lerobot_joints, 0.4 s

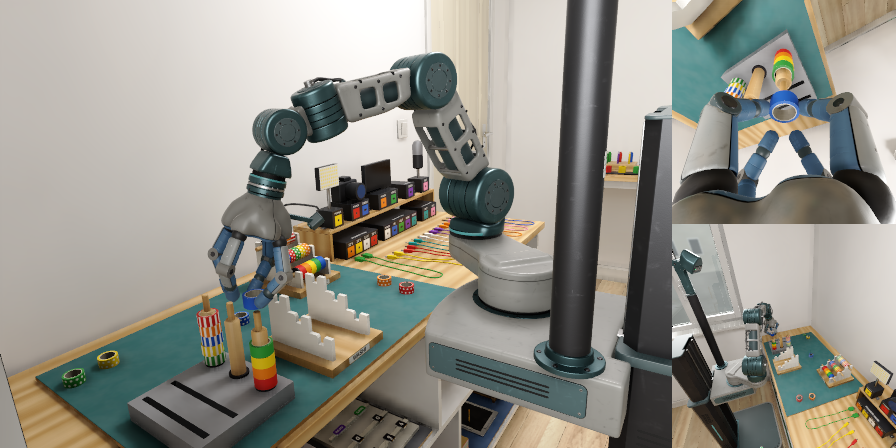R joints 41 -110 24 85 4 51 -41, 385 358 1008, 17 30 -94, -29 93 24, 41, tips 0 -36 157, 37 0 157, 0 24 154, -24 0 153. Torso joints 577. Base. Camera -181 799 1294, 61 -75 -26, -78 -62 -7
{"j1.pos": 41.5, "j2.pos": -110.3, "j3.pos": 23.8, "j4.pos": 85.4, "j5.pos": 4.3, "j6.pos": 51.0, "j7.pos": -40.7, "grip.pos": 25, "thumb_x.pos": 0.0, "thumb_y.pos": -36.2, "thumb_z.pos": 156.7, "index_x.pos": 36.7, "index_y.pos": 0.0, "index_z.pos": 157.2, "middle_x.pos": 0.0, "middle_y.pos": 23.6, "middle_z.pos": 153.5, "ring_x.pos": -23.8, "ring_y.pos": 0.0, "ring_z.pos": 153.4, "t1.pos": 577.5, "forward.pos": 0.0, "left.pos": 0.0, "turn_left.pos": 0.0}

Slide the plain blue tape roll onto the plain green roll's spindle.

{"j1.pos": 42.5, "j2.pos": -110.9, "j3.pos": 26.8, "j4.pos": 88.5, "j5.pos": 3.6, "j6.pos": 44.9, "j7.pos": -40.3, "grip.pos": 16, "thumb_x.pos": 0.0, "thumb_y.pos": -30.2, "thumb_z.pos": 154.3, "index_x.pos": 26.5, "index_y.pos": 0.0, "index_z.pos": 153.5, "middle_x.pos": 0.0, "middle_y.pos": 23.5, "middle_z.pos": 153.6, "ring_x.pos": -23.7, "ring_y.pos": 0.0, "ring_z.pos": 153.5, "t1.pos": 577.5, "forward.pos": -0.1, "left.pos": 0.0, "turn_left.pos": 0.0}
